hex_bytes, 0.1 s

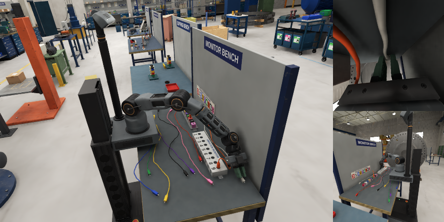R 315 829 752, 17 71 -69, 97 0 23, 13. Base. Camera 853, -4 49 87, 100 8 0

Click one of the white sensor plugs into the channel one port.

7B27ED7E17EE80383DFFF800800800
